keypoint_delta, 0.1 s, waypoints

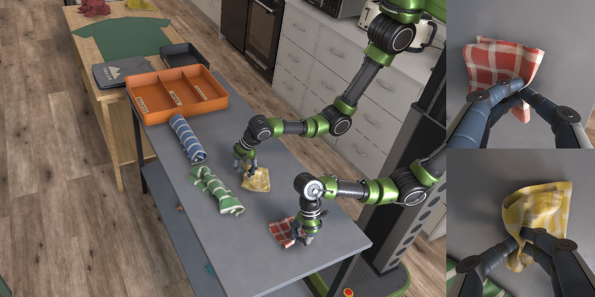R 155 1040 1056, 20 98 0, 98 -20 0, 0, tips 0 -10 145, 12 6 147, -12 6 148. L 315 1040 749, -9 98 20, 40 22 -89, 0, tips 0 7 145, 12 -5 147, -12 -5 147. Base. Camera 1083, 4 65 76, 100 -5 0

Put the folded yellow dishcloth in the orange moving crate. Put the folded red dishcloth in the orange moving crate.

R504486500495501501495502501t500521489i500482491m500481489 L499488501503500496499498504t500477487i500518491m500517491 B500500500
